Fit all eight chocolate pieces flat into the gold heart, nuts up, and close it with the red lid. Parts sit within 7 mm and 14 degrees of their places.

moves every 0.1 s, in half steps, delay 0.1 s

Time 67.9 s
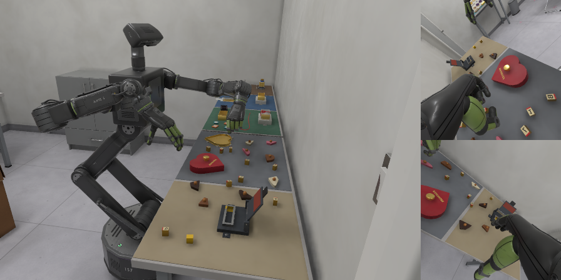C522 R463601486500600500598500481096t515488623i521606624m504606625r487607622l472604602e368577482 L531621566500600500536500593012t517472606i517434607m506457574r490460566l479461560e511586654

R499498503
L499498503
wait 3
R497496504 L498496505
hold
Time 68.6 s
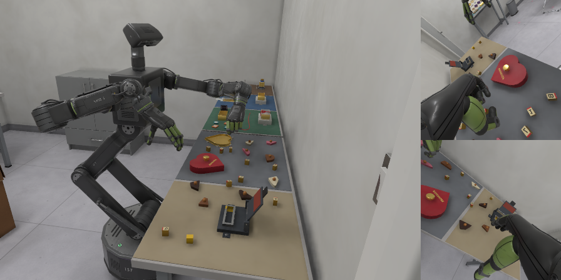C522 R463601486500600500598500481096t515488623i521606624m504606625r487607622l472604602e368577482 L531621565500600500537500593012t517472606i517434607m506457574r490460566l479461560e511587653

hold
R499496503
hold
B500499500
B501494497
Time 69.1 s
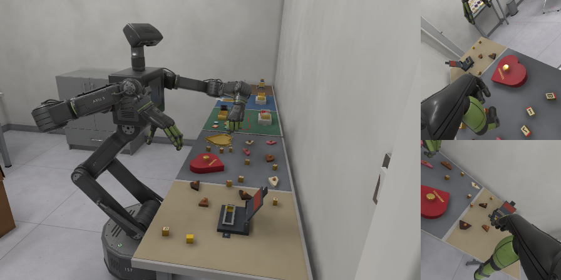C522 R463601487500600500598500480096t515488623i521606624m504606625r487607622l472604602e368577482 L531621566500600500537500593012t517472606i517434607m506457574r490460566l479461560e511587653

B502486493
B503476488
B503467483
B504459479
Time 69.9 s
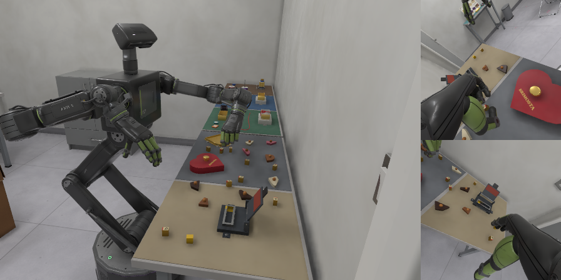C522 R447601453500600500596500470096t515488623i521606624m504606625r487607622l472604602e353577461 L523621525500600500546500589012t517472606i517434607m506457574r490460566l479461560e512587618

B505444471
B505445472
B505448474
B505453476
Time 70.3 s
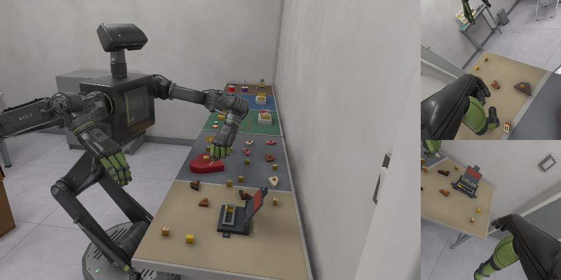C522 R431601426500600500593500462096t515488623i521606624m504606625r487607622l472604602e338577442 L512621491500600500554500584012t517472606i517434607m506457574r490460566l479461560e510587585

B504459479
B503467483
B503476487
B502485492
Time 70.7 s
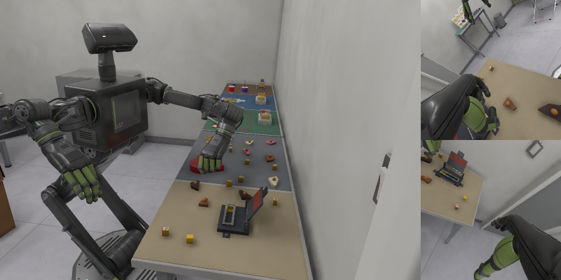C522 R418601409500600500590500457096t515488623i521606624m504606625r487607622l472604602e326577429 L503621469500600500559499581012t517472606i517434607m506457574r490460566l479461560e507587561

hold
hold
hold
hold
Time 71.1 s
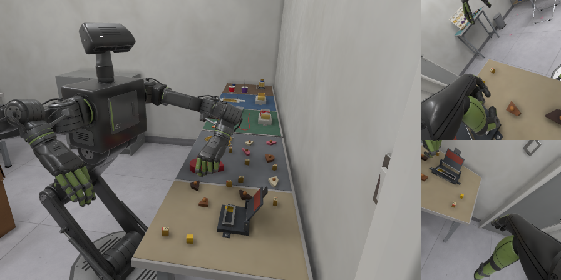C522 R417601407500600500590500456096t515488623i521606624m504606625r487607622l472604602e323577426 L502621466500600500559500580012t517472606i517434607m506457574r490460566l479461560e506587556

hold
hold
hold
hold
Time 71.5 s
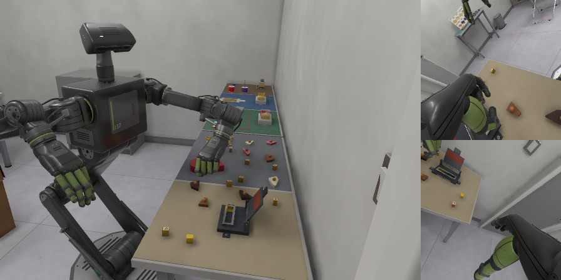C522 R417601406500600500590500456096t515488623i521606624m504606625r487607622l472604602e323577427 L502621465500600500559500580012t517472606i517434607m506457574r490460566l479461560e506587555

hold
E508500
L498498501 E531500
R498498501 E563500
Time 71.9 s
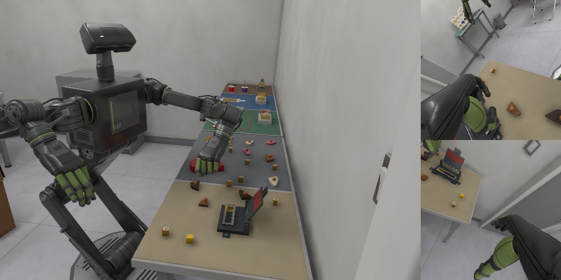C522 R417601407500600500590500456096t515488623i521606624m504606625r487607622l472604602e323577426 L502621466500600500559500580012t517472606i517434607m506457574r490460566l479461560e506587555

E596500
E620500
E630500
E624500
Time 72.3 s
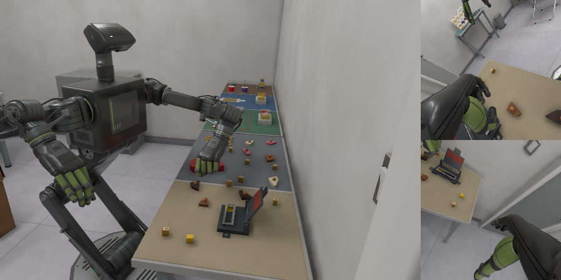C522 R417601406500600500590500456096t515488623i521606624m504606625r487607622l472604602e323577427 L502621466500600500559500580012t517472606i517434607m506457574r490460566l479461560e506587555

E601500
E567500
hold
hold
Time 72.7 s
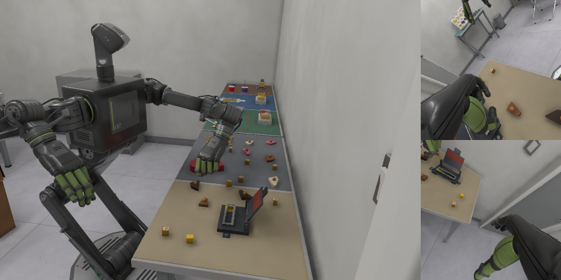C522 R417601406500600500590500456096t515488623i521606624m504606625r487607622l472604602e323577427 L502621466500600500559500580012t517472606i517434607m506457574r490460566l479461560e506587555

hold
hold
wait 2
L500506502
L500518502
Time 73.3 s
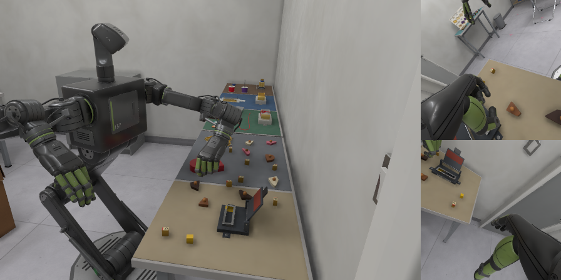C522 R417601406500600500590500456096t515488623i521606624m504606625r487607622l472604602e323577427 L502621466500600500559500580012t517472606i517434607m506457574r490460566l479461560e506587555

L500534502
L500548502
L500558502
L500562502
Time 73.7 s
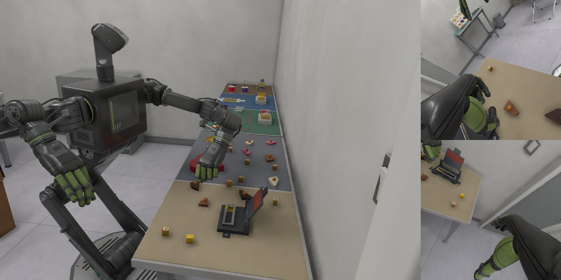C522 R417601406500600500590500456096t515488623i521606624m504606625r487607622l472604602e323577427 L502628466500600500559500580012t517472606i517434607m506457574r490460566l479461560e505591555

L500560502
L500554502
L500538502
L500524502
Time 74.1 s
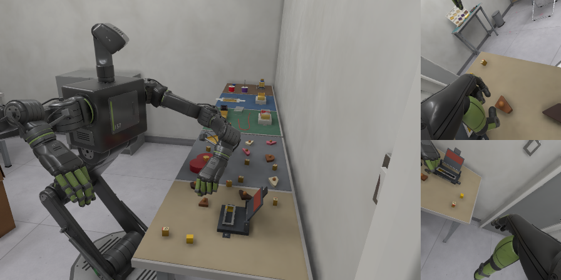C522 R417601406500600500590500456096t515488623i521606624m504606625r487607622l472604602e323577427 L502641466500600500560500580012t517472606i517434607m506457574r490460566l479461560e503598555

L500508502
hold
hold
L497506506
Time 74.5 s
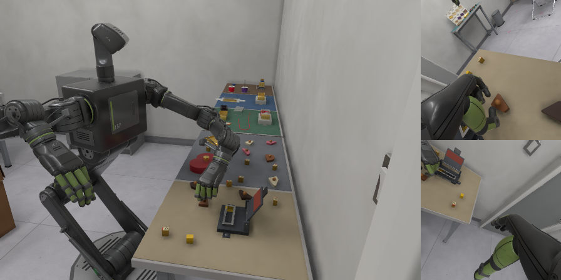C522 R417601406500600500590500456096t515488623i521606624m504606625r487607622l472604602e323577427 L502645465500600500560500580012t517472606i517434607m506457574r490460566l479461560e503599555

L495516507e501502504
L493520507
L495516505
L495514503
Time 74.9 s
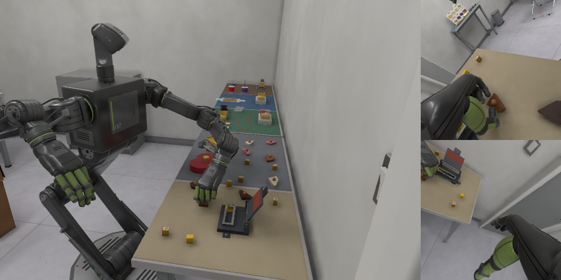C522 R417601406500600500590500456096t515488623i521606624m504606625r487607622l472604602e323577427 L501648466500600500560500580012t517472606i517434607m506457574r490460566l479461560e503600557

L498510502
hold
L500500502500502500500
Li500500501
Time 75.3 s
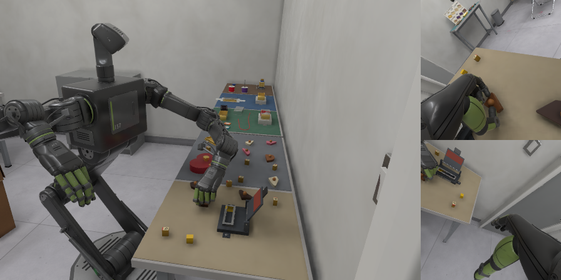C522 R416601406500600500590500456096t515488623i521606624m504606625r487607622l472604602e323577427 L501650466500600500560500580012t517472606i518434607m506457574r490460566l479461560e502601557

Lt501500500
hold
L500496502
L500492502
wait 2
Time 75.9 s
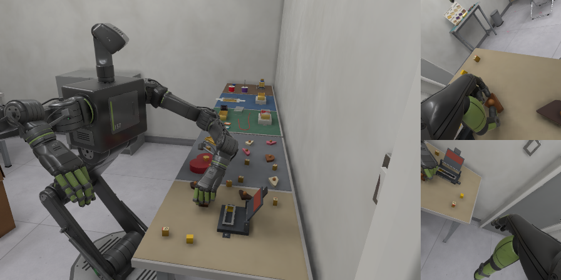C522 R417601406500600500590500456096t515488623i521606624m504606625r487607622l472604602e323577427 L501650466500600500560500580012t518472606i518434608m506457574r490460566l479461560e502601556

hold
L499498504t500495500i501505500
hold
Li501505500
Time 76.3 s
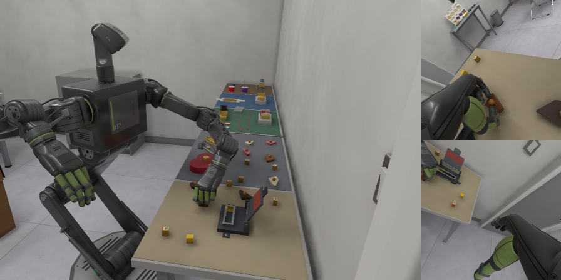C522 R417601406500600500590500456096t515488623i521606624m504606625r487607622l472604602e323577427 L501649467500600500560500580008t518470606i518437608m506457574r490460566l479461560e502601557

Li500505500
Lt500499500i500505500
Lt500498500i500505499
Lt500501500i500501499
Lt500498499i500503498m500500498r500500498l500500499
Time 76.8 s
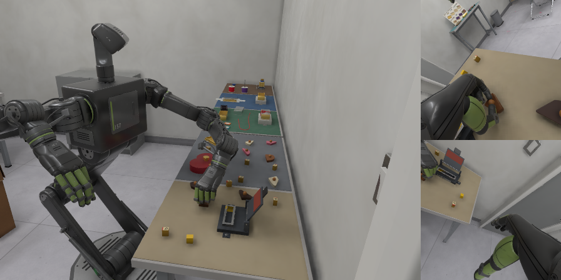C522 R417601406500600500590500456096t515488623i521606624m504606625r487607622l472604602e323577427 L501649467500600500560500580003t518468606i518442608m506457574r490460566l479461560e502601557

Lt500495498i501505497m500500497r500500497l501500497
Lt501495497m500500497r500500497
L500496502t500494497i501507497m500500497r500500497l501499497
L500488502t500495498i501506498m500500497r500500497
L499476504t500497499i501504498m500500497r500500497l500500498
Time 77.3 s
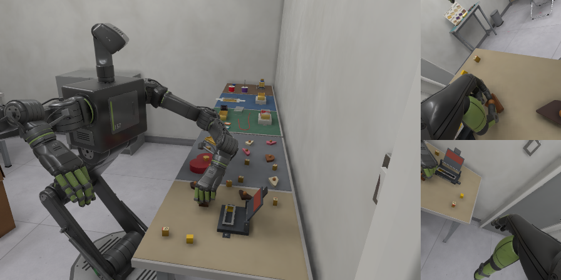C522 R417601406500600500590500456096t515488623i521606624m504606625r487607622l472604602e323577427 L501649467500600500560500580002t518466606i518442608m506457570r490460562l479460556e502601557

L501458516500496500500t500498499m500500497r500500497l500500498
L503442533500494500500r499499498l500499498
L504440561500488500500m500499499
L504448586500482500500r500499500
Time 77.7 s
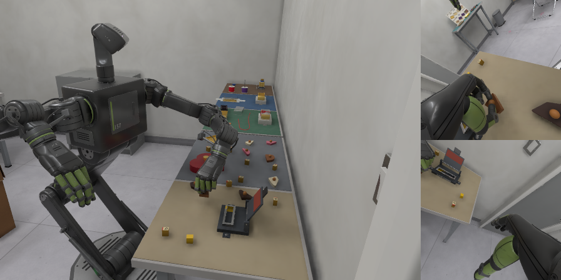C522 R417601406500600500590500456096t515488623i521606624m504606625r487607622l472604602e323577427 L501639471500600500557500582002t518467606i519443608m506457567r490459559l479460553e505598561

L506466609500478500500e512484620
L505484625500476502500t500497498r500499500e500488634
L506494633500474502500t501496498i501505498m500500499r499499499
L506498633500474502500i501506497m500500498r499499498l500499499
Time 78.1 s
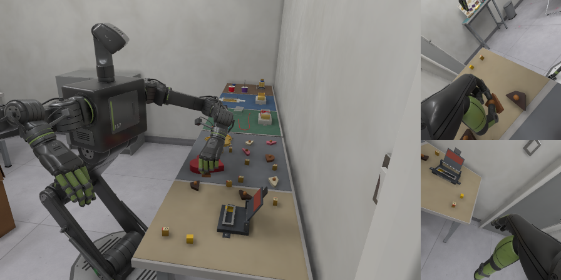C522 R417601407500600500590500456096t515488623i521606624m504606625r487607622l472604602e323577427 L502633496501600500542500591002t518466606i519442608m506456566r490459559l479459553e507595586

L506500633502474502500t501495497m500500497l500499498
L506500633502474500500t500494497i501507496m500499498r500499498
L508500633500474500500
L508500633500474500500m500499499
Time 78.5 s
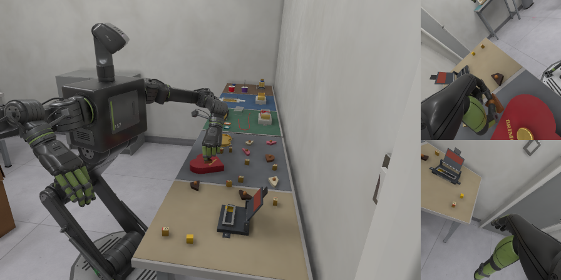C522 R416601407500600500590500456096t515488623i521606624m504606625r487607622l472604602e323577427 L503633524501600499523500597002t518466606i519443608m506455564r490458557l478458551e498592617

L508500633502472502500m500500499
L508500631502472502500
L510500632502474500500
L510500632502474500500t500496498i501505497
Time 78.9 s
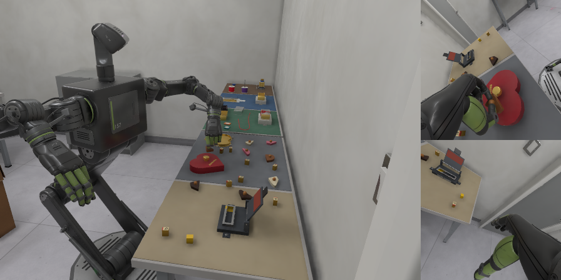C522 R416601407500600500590500456096t515488623i521606624m504606625r487607622l472604602e323577427 L505633553500600499503501600003t518466606i519443608m506455563r490457556l478458551e477581642

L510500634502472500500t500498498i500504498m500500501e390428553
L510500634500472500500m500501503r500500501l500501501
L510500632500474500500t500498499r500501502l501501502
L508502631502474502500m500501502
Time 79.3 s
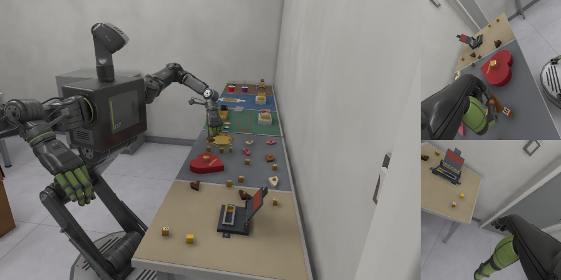C522 R416601407500600500590500456096t515488623i521606624m504606625r487607622l472604602e323577427 L506633583501600499482501598002t518466606i518442609m506456565r490458557l478459552e454565653

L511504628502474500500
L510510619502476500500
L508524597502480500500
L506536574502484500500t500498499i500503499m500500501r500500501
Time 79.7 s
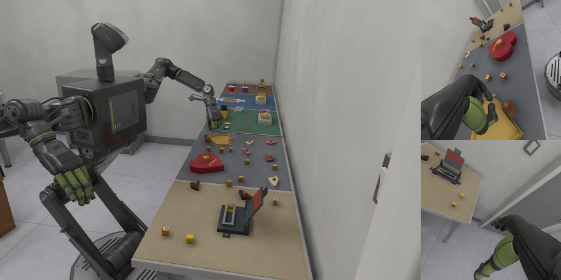C522 R416601407500600500590499456096t515488623i521606624m504606625r487607622l472604602e323577427 L508635610500600500464501593000t518465606i519446607m506456566r490458558l479459553e438559655

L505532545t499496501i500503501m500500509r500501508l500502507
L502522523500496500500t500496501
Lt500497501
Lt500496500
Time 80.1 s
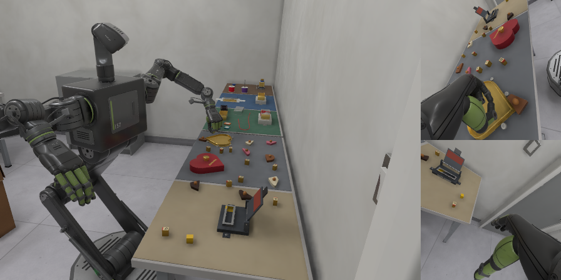C522 R416601407500600500590500456096t515488623i521606624m504606625r487607622l472604602e323577427 L508641619500600499458501591000t517461606i519448608m506457574r490460566l479461559e436560656

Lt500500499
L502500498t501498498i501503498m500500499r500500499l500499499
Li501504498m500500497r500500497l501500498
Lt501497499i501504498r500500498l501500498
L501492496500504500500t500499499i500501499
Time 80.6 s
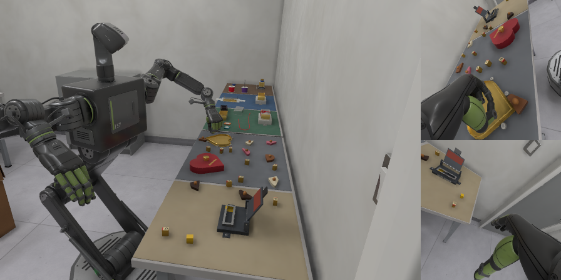C522 R416601407500600500590500456096t515488623i521606624m504606625r487607622l472604602e323577427 L508641619500600500458501591000t518460606i520449608m506457572r490459564l479461559e436560656

L501484494500510500500t500505500i499493500m500500501r500500501l500500501
L500472490500522500500t500510501i498486500m500500502r500500502
L501460484500532500500t500511501i498487500m500500502
L502458478500546500500m500500502
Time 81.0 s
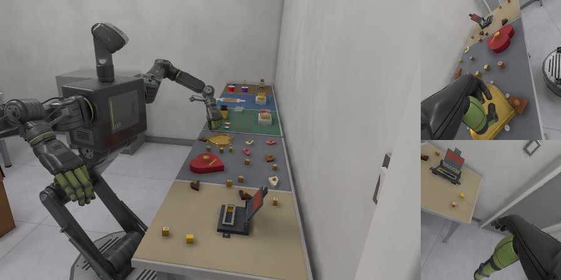C522 R416601407500600500590500456096t515488623i521606624m504606625r487607622l472604602e323577427 L508637617501600499469501595004t518467606i518439607m506457573r490460566l479461559e437561656

L500466474502556500500
L499478469502562500500
L499490469500564502500
L501498470500566502500
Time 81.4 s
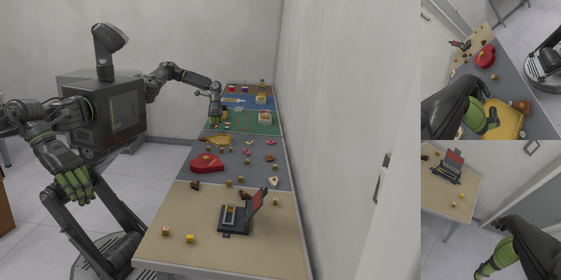C522 R416601407500600500590500456096t515488623i521606624m504606625r487607622l472604602e323577427 L508631611501600500512500599012t518472607i517434607m506457574r490460566l479461559e444564655

L501500470500564500500
L498500473502556500500
L498500477502546500500
L501500484500532500500
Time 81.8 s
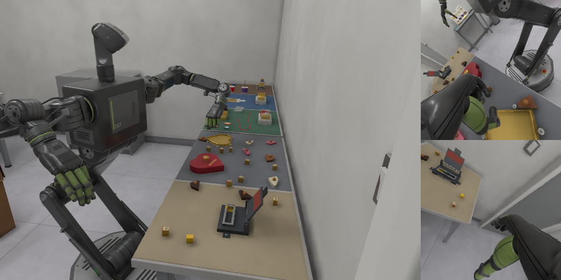C522 R416601407500600500590500456096t515488623i521606624m504606625r487607622l472604602e323577427 L507631606500600500554500584012t518472607i517434607m506457574r490460566l479461559e457569653

L502498490500520500500
L501498494500510500500
hold
hold
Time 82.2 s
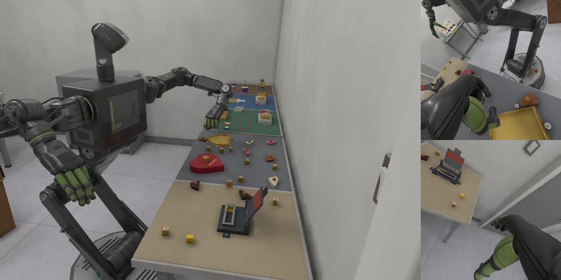C522 R416601407500600500590500456096t515488623i521606624m504606625r487607622l472604602e323577427 L507631604500600500565500576012t518472607i517434607m506457574r490460566l479461559e461571651

hold
hold
L500500498
L501500496
L503500496
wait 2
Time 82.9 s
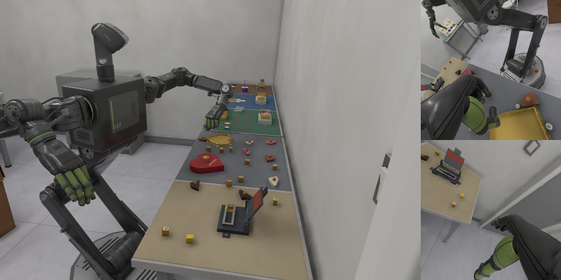C522 R416601407500600500590500456096t515488623i521606624m504606625r487607622l472604602e323577427 L508631603500600500565500576012t518472607i517434607m506457574r490460566l479461559e462571651

hold
B503498506
B510495521
B519491539
B527487553
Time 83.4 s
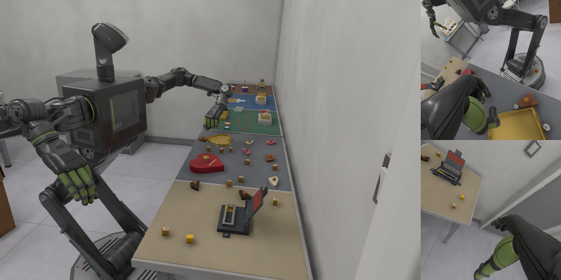C522 R420600407501600499591499458096t515488623i521606624m504606625r487607622l472604602e327577423 L506631605501600499563500578012t518472607i517434607m506457574r490460566l479461559e460571651

B530485560
B531485561
B528487556
B522490544
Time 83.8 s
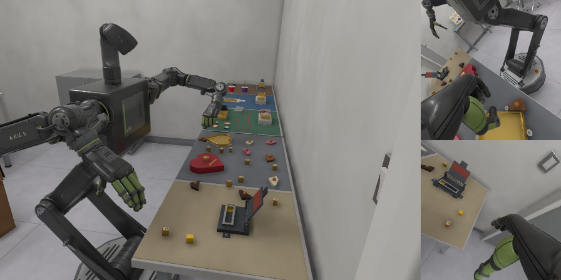C522 R452601401500600500597500475096t515488623i521606624m504606625r487607622l472604602e356577402 L502631611500600500548500588012t518472607i517434607m506457574r490460566l479461559e448571649

B513494528
hold
hold
hold
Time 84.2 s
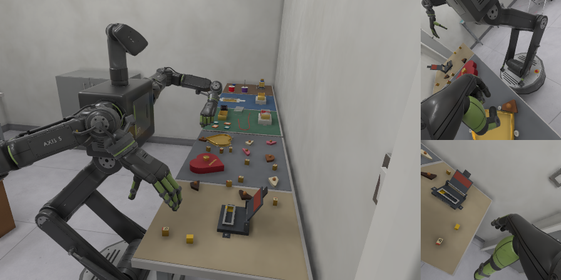C522 R469601401500600500599500484096t515488623i521606624m504606625r487607622l472604602e373577393 L499631615500600500540500592012t518472607i517434607m506457574r490460566l479461559e441571648

hold
hold
hold
hold
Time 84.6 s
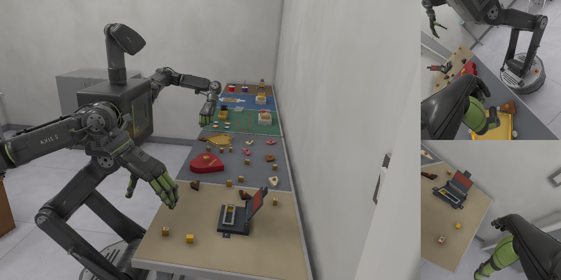C522 R467600401501600500599499483096t515488623i521606624m504606625r487607622l472604602e372577394 L498631616500600500540500592012t518472607i517434607m506457574r490460566l479461559e441571648

hold
hold
L500506500
L500514500
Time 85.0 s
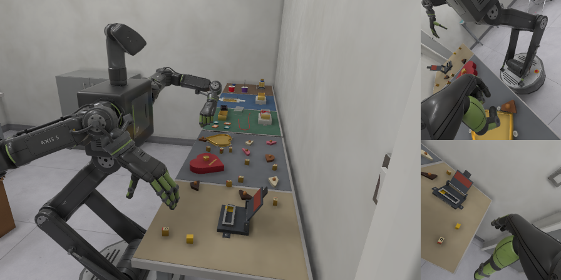C522 R467601401500600500599500484096t515488623i521606624m504606625r487607622l472604602e372577394 L499631616500600500540500592012t518472607i517434607m506457574r490460566l479461559e441571648

L500528500
L500540500
L500546500
L502544501
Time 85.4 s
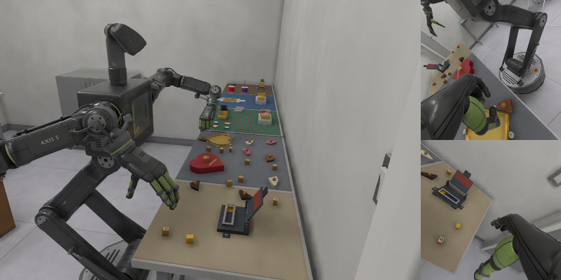C522 R467601401500600500599500484096t515488623i521606624m504606625r487607622l472604602e372577393 L498638616500600500540500592012t518472607i517434607m506457574r490460566l479461559e442571648

L500534500
L500520500
hold
hold
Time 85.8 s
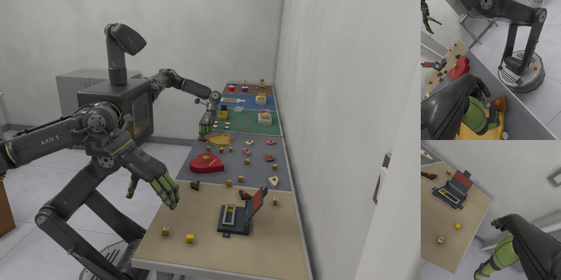C522 R467601401500600500599500483096t515488623i521606624m504606625r487607622l472604602e372577394 L498645616500600500540500592012t518472607i517434607m506457574r490460566l479461559e443572648

hold
L498506499
L495512502
L494514504
L496514503
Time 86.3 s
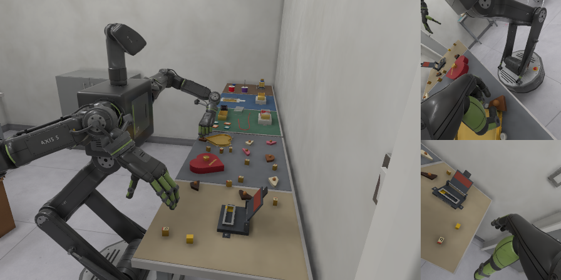C522 R467601401500600500599500483096t515488623i521606624m504606625r487607622l472604602e372577394 L497646616500600500540500592012t518472607i517434607m506457574r490460566l479461559e443572648

L497512501
L500508500
hold
hold
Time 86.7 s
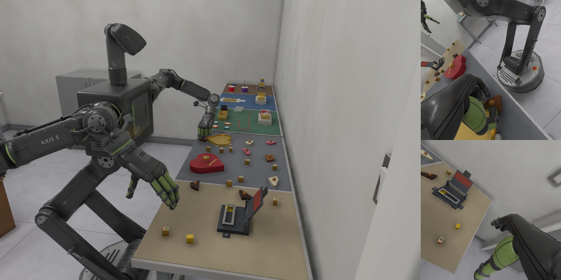C522 R467601401500600500599500484096t515488623i521606624m504606625r487607622l472604602e372577394 L496649617500600500540500592012t518472607i517434607m506457574r490460566l479461559e443572648

L501500498
hold
Lt500495500i501504501
L503500499
L503502499i501505500
Lt500498500i500506500
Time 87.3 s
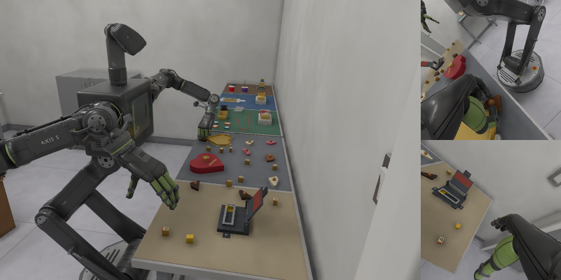C522 R467601401500600500599500484096t515488623i521606624m504606625r487607622l472604602e372577394 L497649616500600500540500592007t518469607i518437608m506457574r490460566l479461559e444572648

L500502500t500498500i500505500
L500500500t500499500i500501500
Lt500500499i500501499m500500499
Lt500498497i501504497m500500497r500500497l500499498
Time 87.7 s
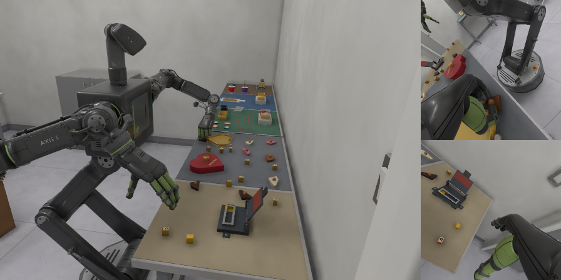C522 R467601401500600500599500484096t515488623i521606624m504606625r487607622l472604602e372577394 L497649616500600500540500592003t518467607i518441608m507457574r490460566l479461559e444572648

Lt500496497i501506497l501500497
Lm500500497r500500497l501499497
Lt501495499i501506498m500500497r500500497l501499498
L503498499m500500497r500500497l500500498
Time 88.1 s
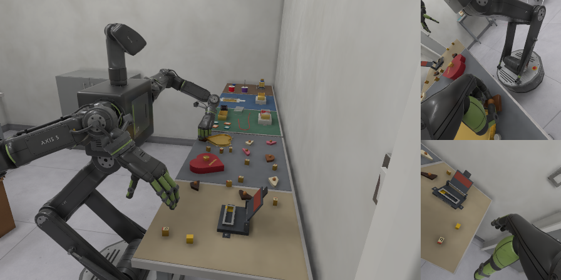C522 R467601401500600500599500484096t515488623i521606624m504606625r487607622l472604602e372577394 L496650617500600500540500592002t518466605i518442607m507456571r490460563l479460556e444572648

L503490499500498500500t500495498m500500497r500500497l500500498
L505482503500494500500i501506497m500500497r500500497l500500498
L513468506500484500500
L522458511500472500500m500500497r500499498l500499498
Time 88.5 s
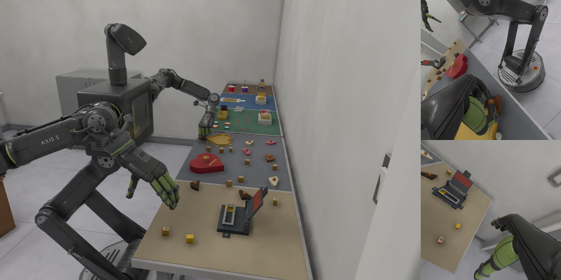C522 R467601401500600500599500484096t515488623i521606624m504606625r487607622l472604602e372577394 L497647617500600500537500593002t518466606i519443608m507456567r490460559l479460553e443572648

L530464517500456500500
L536478522500444500500
L538488523499436502500m500499498r499499498l500499499
L539496521499432502500
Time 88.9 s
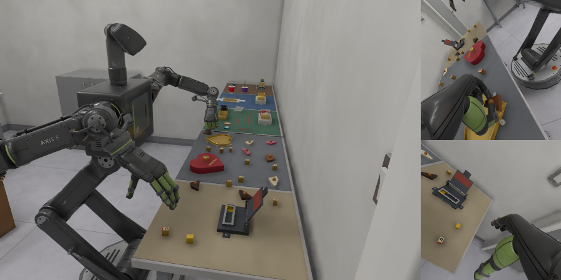C522 R467601401500600500599500484096t515488623i521606624m504606625r487607622l472604602e372577394 L504640621500600500502500600002t518466606i518443608m507456564r490459557l478459552e439570648

L536500518500430500500
L532498516500430500500
L527498513500430500500
L523500511501430498500
